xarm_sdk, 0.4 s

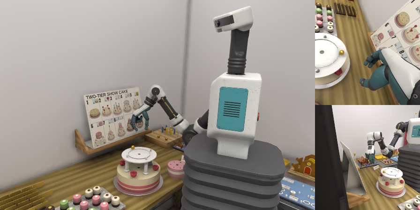R 485 -215 238, -16 7 -98, 88 45 -11, 38, tips 15 21 125, 24 73 126, 6 73 125, -10 40 66, -22 39 60. Base. Camera -48 919 691, 35 -90 -25, -93 -37 4
arm.set_servo_cartesian([484.9, -214.7, 237.8, -173.5, -7.8, 116.3])
arm.set_gripper_position(332)
arm.move_thumb(14.9, 20.7, 124.7)
arm.move_index(23.9, 73.0, 125.7)
arm.move_middle(6.4, 73.3, 125.3)
arm.move_ring(-9.8, 40.2, 65.7)
arm.move_little(-21.6, 38.8, 59.6)
base.move(0.0, 0.0, 0.0)

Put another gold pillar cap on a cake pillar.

arm.set_servo_cartesian([488.8, -289.7, 253.7, -169.4, -5.9, 98.1])
arm.set_gripper_position(333)
arm.move_thumb(15.0, 20.5, 124.7)
arm.move_index(23.8, 73.1, 125.7)
arm.move_middle(6.4, 73.4, 125.3)
arm.move_ring(-9.8, 40.4, 65.7)
arm.move_little(-21.6, 39.3, 59.5)
